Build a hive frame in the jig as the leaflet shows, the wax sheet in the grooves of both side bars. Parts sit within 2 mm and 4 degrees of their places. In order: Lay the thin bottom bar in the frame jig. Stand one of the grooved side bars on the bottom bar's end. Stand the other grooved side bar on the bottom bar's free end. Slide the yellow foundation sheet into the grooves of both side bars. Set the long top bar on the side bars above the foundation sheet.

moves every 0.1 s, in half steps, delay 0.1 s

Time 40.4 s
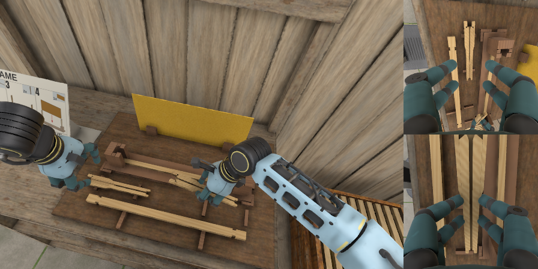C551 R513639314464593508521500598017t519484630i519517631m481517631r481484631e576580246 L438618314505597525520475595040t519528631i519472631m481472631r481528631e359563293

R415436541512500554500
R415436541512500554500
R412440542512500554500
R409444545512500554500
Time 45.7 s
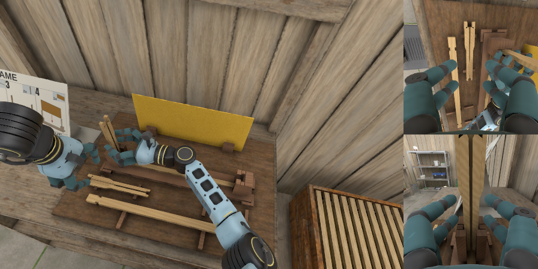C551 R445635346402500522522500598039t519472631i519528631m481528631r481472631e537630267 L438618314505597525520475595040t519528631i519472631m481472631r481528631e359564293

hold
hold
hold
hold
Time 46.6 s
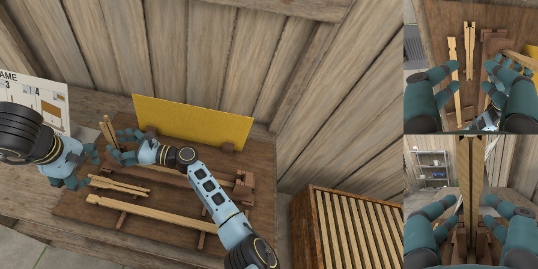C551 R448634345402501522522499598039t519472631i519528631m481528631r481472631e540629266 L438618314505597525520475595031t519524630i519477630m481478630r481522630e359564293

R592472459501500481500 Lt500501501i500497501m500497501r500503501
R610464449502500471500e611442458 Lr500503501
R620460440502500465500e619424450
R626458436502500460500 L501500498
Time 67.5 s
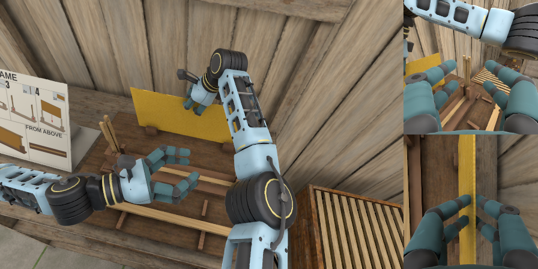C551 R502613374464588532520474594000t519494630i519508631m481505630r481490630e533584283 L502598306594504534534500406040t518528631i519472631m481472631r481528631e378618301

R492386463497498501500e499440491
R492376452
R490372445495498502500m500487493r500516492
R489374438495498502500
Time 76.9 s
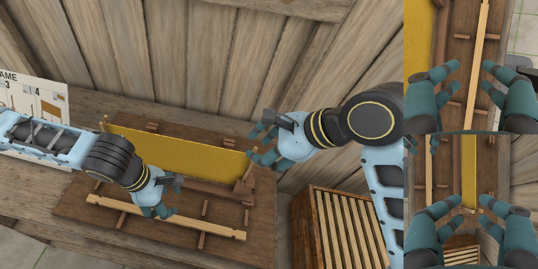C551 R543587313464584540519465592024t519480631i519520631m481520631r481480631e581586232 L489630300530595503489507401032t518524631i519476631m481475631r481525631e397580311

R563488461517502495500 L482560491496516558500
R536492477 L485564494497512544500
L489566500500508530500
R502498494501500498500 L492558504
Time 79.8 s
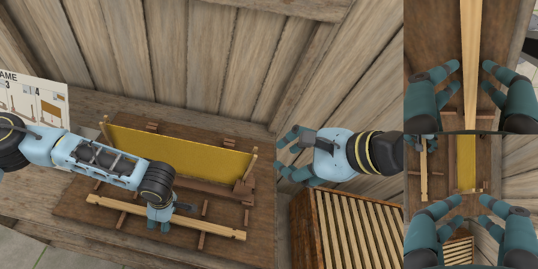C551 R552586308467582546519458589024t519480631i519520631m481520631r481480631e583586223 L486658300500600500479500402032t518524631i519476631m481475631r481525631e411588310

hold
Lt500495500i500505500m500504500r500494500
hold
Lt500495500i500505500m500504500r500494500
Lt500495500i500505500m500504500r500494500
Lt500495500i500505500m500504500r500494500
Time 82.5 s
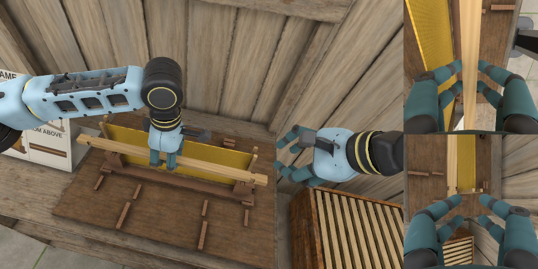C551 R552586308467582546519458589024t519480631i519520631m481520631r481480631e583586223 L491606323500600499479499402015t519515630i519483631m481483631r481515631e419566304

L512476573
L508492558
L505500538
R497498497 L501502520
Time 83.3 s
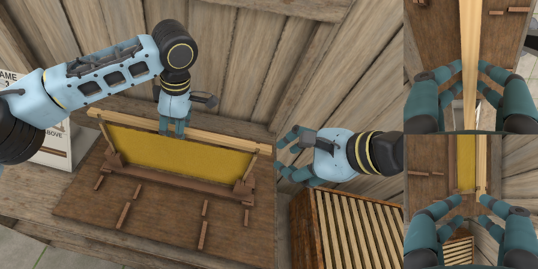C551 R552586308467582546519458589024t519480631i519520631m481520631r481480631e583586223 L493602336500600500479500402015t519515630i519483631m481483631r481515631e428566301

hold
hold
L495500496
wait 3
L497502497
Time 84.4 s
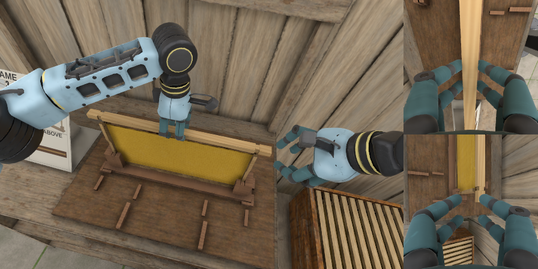C551 R552586308467582546519458589024t519480631i519520631m481520631r481480631e583586223 L493603335500600501480501402015t519515630i519483631m481483631r481515631e426567302

L497510497
L496510499
L498508499
hold
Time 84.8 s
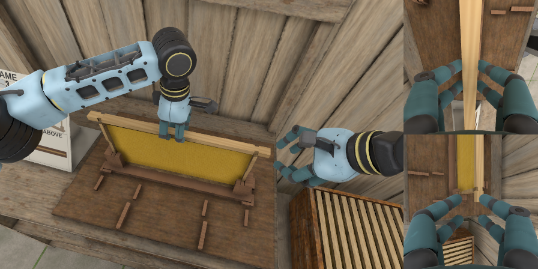C551 R552586308467582546519458589024t519480631i519520631m481520631r481480631e583586223 L493605335500600501480501402015t519515630i519483631m481483631r481515631e426567302

L499504497t500482492
L501504498
L503504497
L503504497
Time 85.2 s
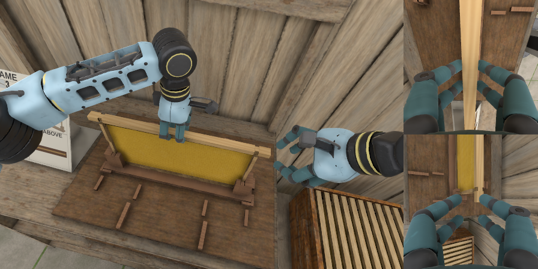C551 R552586308467582546519458589024t519480631i519520631m481520631r481480631e583586223 L494605335500600501480501402015t519515630i519483631m481483631r481515631e426567302

L503504497
L503504497
hold
L499502497
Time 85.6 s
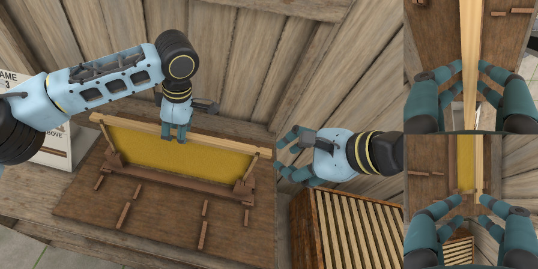C551 R552586308467582546519458589024t519480631i519520631m481520631r481480631e583586223 L494606335500600501480501402015t519515630i519483631m481483631r481515631e427568302

L495504496
hold
L494502498
hold
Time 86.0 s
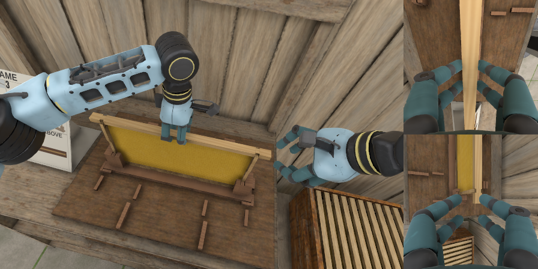C551 R552586308467582546519458589024t519480631i519520631m481520631r481480631e583586223 L494606335500600501480501402015t519515630i519483631m481483631r481515631e426568302

Li501531483m501530482r501470483
hold
hold
L494504498
L492508499
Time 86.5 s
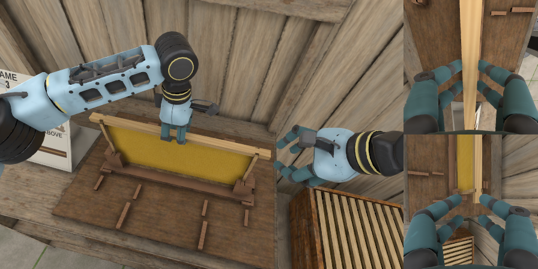C551 R552586308467582546519458589024t519480631i519520631m481520631r481480631e583586223 L494606335500600501480501402015t519515630i519483631m481483630r481515631e426568302

L492510499
L494510500
hold
hold
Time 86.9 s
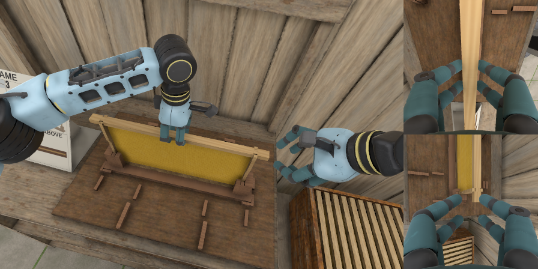C551 R552586308467582546519458589024t519480631i519520631m481520631r481480631e583586223 L493608335500600501480501402015t519515630i519483631m481483630r481515631e425569303

hold
L497498497t500486495i501524489m501524488r501476488
L497496497t500495498i500509497m500509497r500492497
Lt500501500i500499500m500499500r500501500
Lt500503500i500497500m500497500r500503500
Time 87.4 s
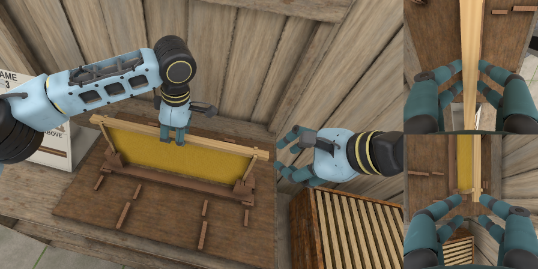C551 R552586308467582546519458589024t519480631i519520631m481520631r481480631e583586223 L493608335500600501480501402018t519516631i519482631m481482631r481516631e425569303

Lt500505500i500495500m500495500r500505500
Lt500512500i500488500m500488500r500514500
L496498499t500511500i500490500m500490500r500512500
L496498499i500493500m500494500r500508500
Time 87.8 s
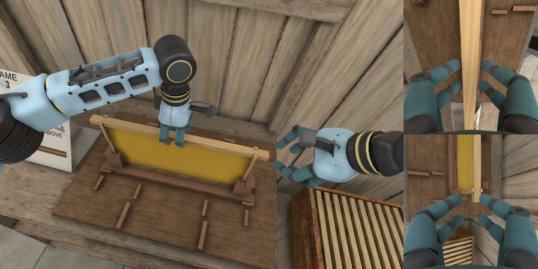C551 R552586308467582546519458589024t519480631i519520631m481520631r481480631e583586223 L493608335500600501480501402033t519524631i519475631m481475631r481524631e425569303

L496496499
L497488497
L494476493501500498500
L485458484504500495500e477474500
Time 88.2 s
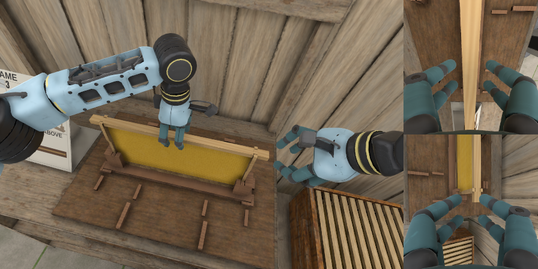C551 R552586308467582546519458589024t519480631i519520631m481520631r481480631e583586223 L493606335500600501480501402042t519529631i519471631m481471631r481529631e425568303

L469442467508500490500
L448434445515502482500
L426434424520502475500
L412438410524504470500
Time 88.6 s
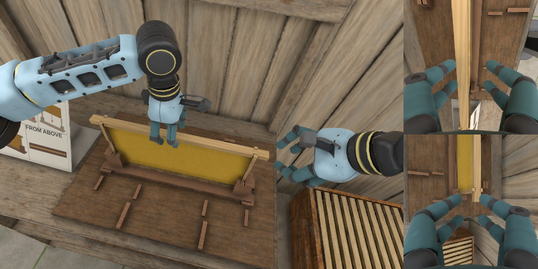C551 R552586308466582546519458589024t519480631i519520631m481520631r481480631e583586223 L488597329508599509480510403042t519529631i519471631m481471631r481529631e411563305

L409444407524504468500
L423456420520504473500
L444468439513502481500e415490488
L468482465508500490500e452492491
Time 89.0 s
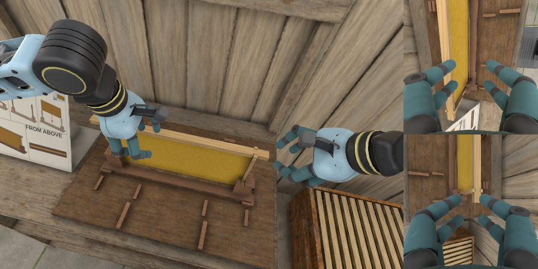C551 R551585308467582546519458589024t519480631i519520631m481520631r481480631e583586223 L476590317523595520481525405042t519529631i519471631m481471631r481529631e393561305

hold
L494496493
hold
hold
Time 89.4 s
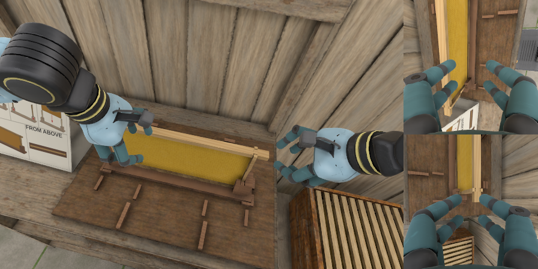C551 R552586308467582546519458589024t519480631i519520631m481520631r481480631e583586222 L474588314525594522482528406042t519529631i519471631m481471631r481529631e387560304

hold
hold
hold
hold
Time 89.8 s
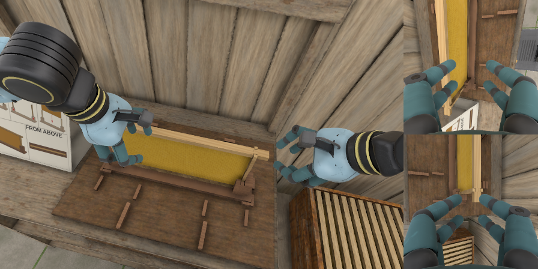C551 R552586308467582546519458589024t519480631i519520631m481520631r481480631e583586222 L474588314525594522482527406042t519529631i519471631m481471631r481529631e387560304

hold
hold
hold
hold
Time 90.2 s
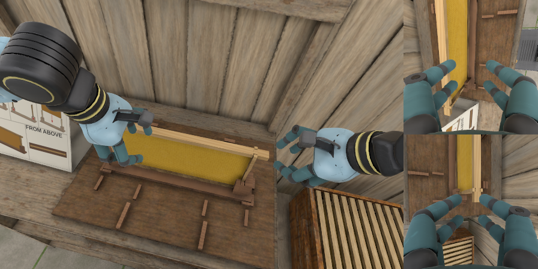C551 R552586308467582546519458589024t519480631i519520631m481520631r481480631e583586222 L474588314525594522482527406042t519529631i519471631m481471631r481529631e387560304

done
